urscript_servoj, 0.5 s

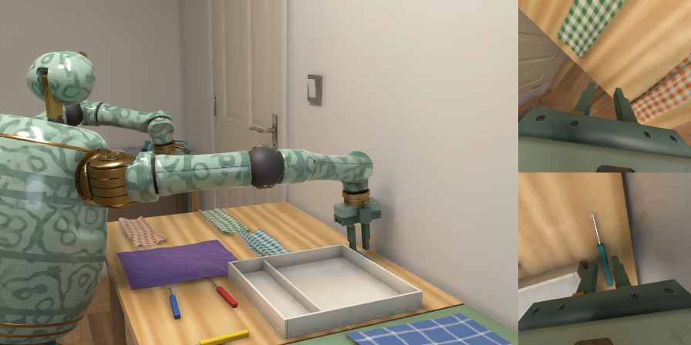R joints 114 48 -116 41 -99 89 -93, 647 -546 31, 8 -5 -100, 83 -54 10, 26. L joints 125 24 -107 92 -111 90 -50, 602 96 105, 20 0 -98, -98 0 -20, 35. Torso joints 169. Base. Camera -578 -1165 521, 77 60 -21, 61 -79 -1
servoj([1.9928, 0.8420, -2.0304, 0.7137, -1.7323, 1.5529, -1.6178]) # right
rq_move(194) # right
servoj([2.1861, 0.4129, -1.8645, 1.6001, -1.9368, 1.5755, -0.8728]) # left
rq_move(174) # left
set_torso([0.169])
set_base([0.000, 0.000, 0.0000])

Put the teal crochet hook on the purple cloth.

servoj([1.9503, 0.8315, -2.0152, 0.6860, -1.7162, 1.5194, -1.6185]) # right
set_base([0.000, 0.000, 0.0004])
